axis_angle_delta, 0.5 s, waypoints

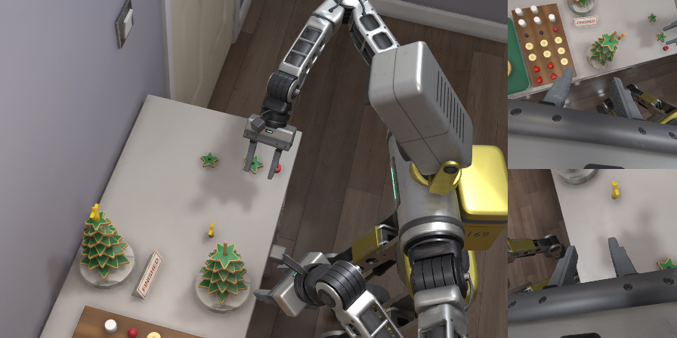R 381 -133 130, 20 55 -81, 94 -34 0, 46. L 375 258 358, 43 -38 -82, -66 -75 0, 55. Base. Camera 483 806 1564, -5 -55 -84, -100 0 6

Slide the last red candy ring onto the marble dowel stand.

right position: -5.0 -8.5 -8.2; rotation: -0.04 0.01 1.00 10.0; gripper: 3.7
left position: 0.0 0.0 0.0; rotation: 0.85 -0.17 0.50 0.1
base: 0.0 0.0 0.0
